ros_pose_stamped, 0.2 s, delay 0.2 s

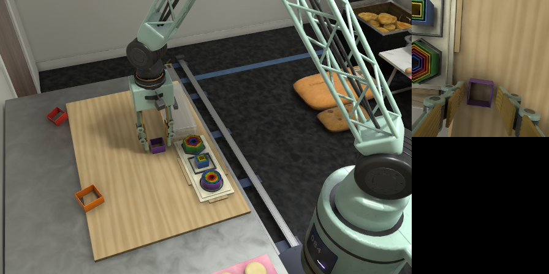R 501 -467 52, 0 0 -100, 100 -6 0, 60. Base. Camera 683 443 925, -27 -68 -68, -93 35 1
pose: {position: {x: 0.5015, y: -0.4672, z: 0.0525}, orientation: {x: 0.728, y: 0.686, z: -0.001, w: 0.000}}
gripper: {position: 0.0602}
base: {forward: 0.0000, left: 0.0000, turn_left: 0.000}

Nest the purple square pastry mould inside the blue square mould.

pose: {position: {x: 0.5018, y: -0.4671, z: 0.0491}, orientation: {x: 0.728, y: 0.686, z: -0.001, w: 0.002}}
gripper: {position: 0.0362}
base: {forward: 0.0000, left: 0.0001, turn_left: 0.000}
